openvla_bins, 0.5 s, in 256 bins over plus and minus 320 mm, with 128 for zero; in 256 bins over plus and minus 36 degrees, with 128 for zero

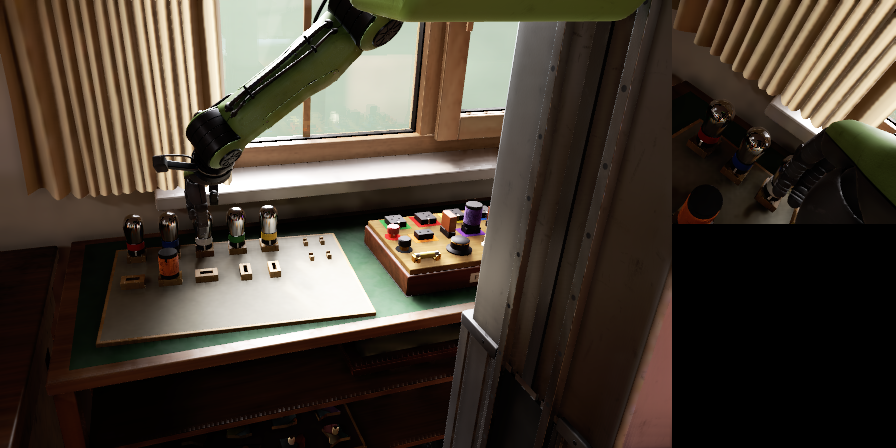R -242 -6 1012, -9 87 49, -34 -49 80, 41, tips 15 19 124, 23 75 126, 6 75 126, -10 40 66. Base. Camera 569, 3 -90 -43

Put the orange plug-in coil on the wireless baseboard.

114 130 129 129 133 131 110 128 128 128 128 128 128 128 128 128 128 128 128 128 128 128
